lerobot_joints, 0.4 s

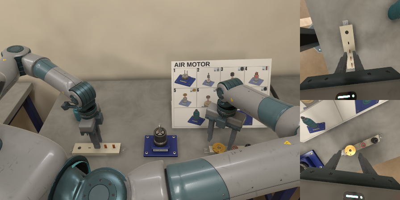R joints 108 66 -120 107 -87 75 -125, 543 -438 910, 0 0 -100, -27 -96 0, 70. L joints 89 21 -99 129 -96 84 35, 409 35 903, 0 0 -100, 96 28 0, 23. Torso joints 699. Base. Camera -98 -412 1654, 71 28 -65, 32 -94 -6
{"right_j1.pos": 107.5, "right_j2.pos": 65.7, "right_j3.pos": -120.1, "right_j4.pos": 107.4, "right_j5.pos": -87.3, "right_j6.pos": 74.5, "right_j7.pos": -124.7, "right_grip.pos": 54, "left_j1.pos": 89.3, "left_j2.pos": 21.0, "left_j3.pos": -98.7, "left_j4.pos": 129.4, "left_j5.pos": -96.5, "left_j6.pos": 83.6, "left_j7.pos": 35.1, "left_grip.pos": 18, "t1.pos": 699.3, "forward.pos": 0.0, "left.pos": 0.0, "turn_left.pos": 0.0}

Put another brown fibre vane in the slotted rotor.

{"right_j1.pos": 107.5, "right_j2.pos": 65.7, "right_j3.pos": -120.1, "right_j4.pos": 107.4, "right_j5.pos": -87.3, "right_j6.pos": 74.5, "right_j7.pos": -124.7, "right_grip.pos": 54, "left_j1.pos": 88.5, "left_j2.pos": 21.0, "left_j3.pos": -99.3, "left_j4.pos": 129.4, "left_j5.pos": -97.6, "left_j6.pos": 83.4, "left_j7.pos": 35.1, "left_grip.pos": 0, "t1.pos": 699.3, "forward.pos": -0.1, "left.pos": -0.1, "turn_left.pos": 0.0}
